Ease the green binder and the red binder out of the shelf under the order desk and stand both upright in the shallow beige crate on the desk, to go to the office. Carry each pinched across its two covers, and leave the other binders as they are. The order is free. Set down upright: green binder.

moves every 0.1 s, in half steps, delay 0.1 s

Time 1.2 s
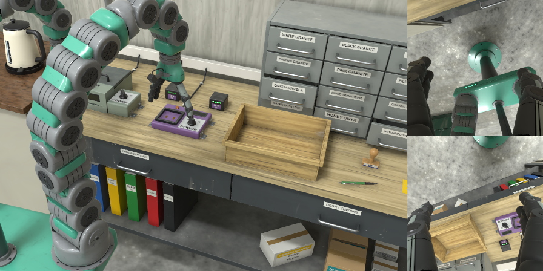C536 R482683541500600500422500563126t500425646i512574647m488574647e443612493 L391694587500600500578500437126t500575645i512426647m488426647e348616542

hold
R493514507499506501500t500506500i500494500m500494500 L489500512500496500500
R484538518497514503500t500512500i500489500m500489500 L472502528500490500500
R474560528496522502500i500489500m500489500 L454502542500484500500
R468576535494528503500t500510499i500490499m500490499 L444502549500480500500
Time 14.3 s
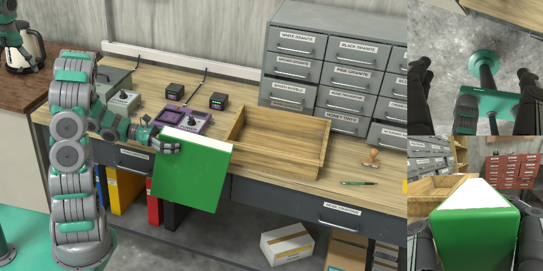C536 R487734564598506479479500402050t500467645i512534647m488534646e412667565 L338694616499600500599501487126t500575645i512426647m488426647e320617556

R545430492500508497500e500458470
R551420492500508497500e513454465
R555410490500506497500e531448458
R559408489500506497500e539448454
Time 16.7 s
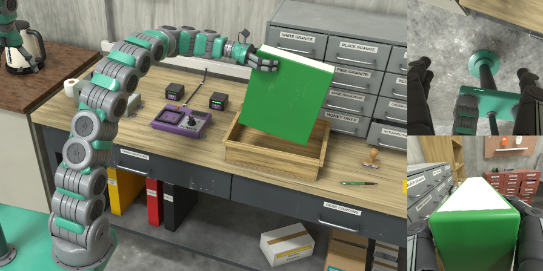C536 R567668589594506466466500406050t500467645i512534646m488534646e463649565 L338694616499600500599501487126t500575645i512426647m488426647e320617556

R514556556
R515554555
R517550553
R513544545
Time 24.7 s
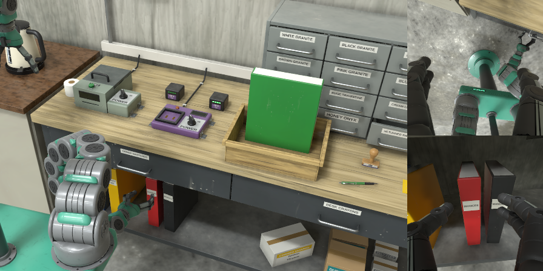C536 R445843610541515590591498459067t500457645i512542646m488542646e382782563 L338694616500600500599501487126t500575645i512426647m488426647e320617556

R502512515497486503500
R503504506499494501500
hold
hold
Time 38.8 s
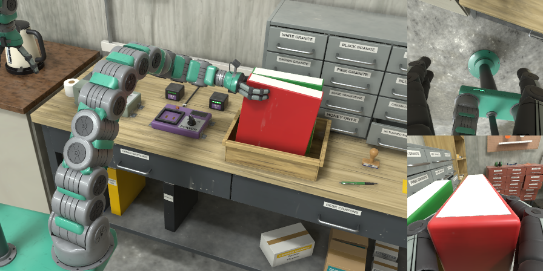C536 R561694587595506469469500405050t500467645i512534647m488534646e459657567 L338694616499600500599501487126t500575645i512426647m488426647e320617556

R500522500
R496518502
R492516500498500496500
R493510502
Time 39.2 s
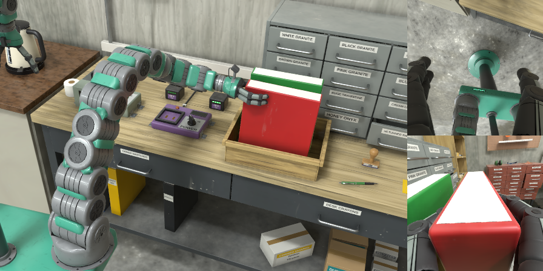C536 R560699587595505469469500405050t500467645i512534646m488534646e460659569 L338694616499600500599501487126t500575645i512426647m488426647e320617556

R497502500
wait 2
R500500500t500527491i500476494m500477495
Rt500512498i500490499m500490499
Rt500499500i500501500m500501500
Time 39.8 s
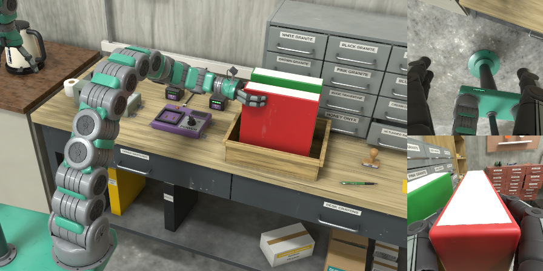C536 R560700587595504469469500405050t500467645i512534646m488535646e459661570 L338694616499600500599501487126t500575645i512426647m488426647e320617556

Rt500499500i500501500
Rt500499500i500502500m500502500
Rt500498500i500502500m500502500
Rt500495500i500504500m500504500
Rt500491500i500506500m500506500
Rt500493500i500504500m500504500
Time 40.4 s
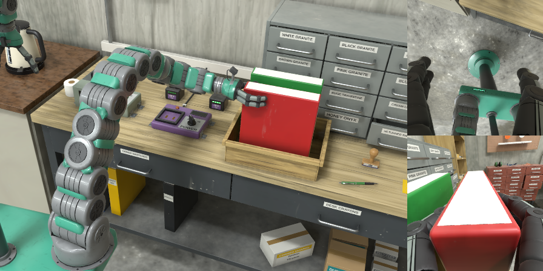C536 R560700587595504469469500405060t500462645i512539647m488539647e459661570 L338694616499600500599501487126t500575645i512426647m488426647e320617556

Rt500496500
R499500501
R483496506
R464492513
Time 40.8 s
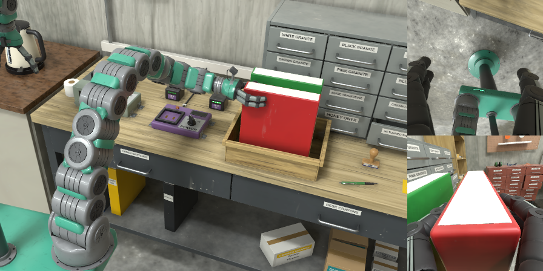C536 R559700587595504469469500405068t500457645i512542647m488542647e459661570 L338694616499600500599501487126t500575645i512426647m488426647e320617556

R446484518
R434480521499502501500
R427472523499500501500
R423468522501496501500
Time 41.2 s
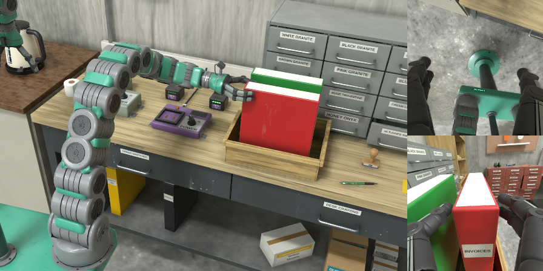C536 R547696592595504469469499405068t500457645i512542647m488542647e451658571 L338694616499600500599501487126t500575645i512426647m488426647e320617556

R431466513500490500500e435468479
R442466504500484500500e439464463
R459474498500482500500
R471484496500484500500
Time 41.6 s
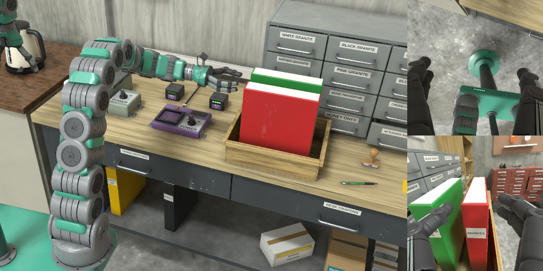C536 R533689594598504478478500402068t500457645i512542647m488542647e438651566 L338694616499600500599501487126t500575645i512426647m488426647e320617556

R484488496500490500500
hold
hold
hold
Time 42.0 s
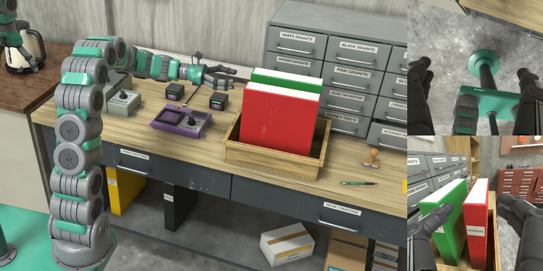C536 R530687594599504484484500401068t500457645i512542647m488542647e434648561 L338694616499600500599501487126t500575645i512426647m488426647e320617556

hold
hold
hold
hold
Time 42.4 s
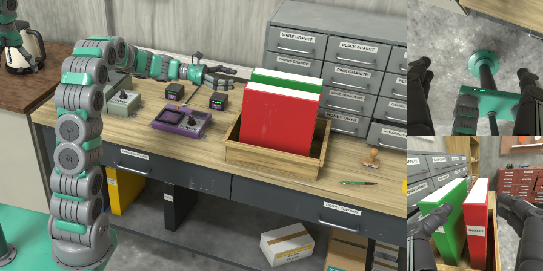C536 R531687594599504484484500401068t500457645i512542647m488542647e434648561 L338694616499600500599501487126t500575645i512426647m488426647e320617556

hold
hold
hold
hold
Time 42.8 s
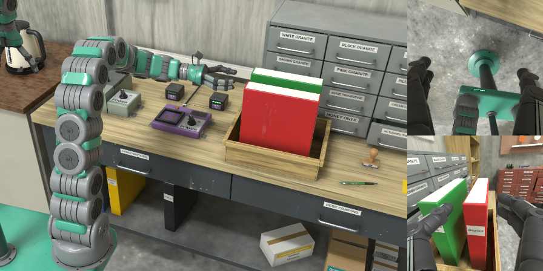C536 R531687594599504484484500401068t500457645i512542647m488542647e434648561 L338694616499600500599501487126t500575645i512426647m488426647e320617556

done
